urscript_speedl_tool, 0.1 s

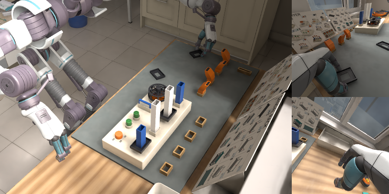R -280 841 665, 0 100 0, 67 0 -75, 45, tips 22 26 153, 30 90 155, 6 91 155. L 321 1044 1511, -34 93 -14, -37 0 93, 32, tips 22 -17 154, 23 -85 154, 9 -54 83. Base. Camera 1077, 1 68 73, 100 -1 0

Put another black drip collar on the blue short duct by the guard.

speedl(in_tool([0.000, 0.000, 0.000, 0.00, 0.00, 0.00]), a=5) # right
rq_move(159) # right
set_thumb([0.000, 0.000, 0.000]) # right
set_index([0.000, 0.000, 0.000]) # right
set_middle([0.000, 0.000, 0.000]) # right
speedl(in_tool([0.035, -0.001, -0.061, 0.00, 0.00, 0.00]), a=5) # left
rq_move(221) # left
set_thumb([0.000, 0.000, 0.000]) # left
set_index([0.000, 0.000, 0.000]) # left
set_middle([0.000, 0.000, 0.000]) # left
set_base([0.000, 0.000, 0.00])
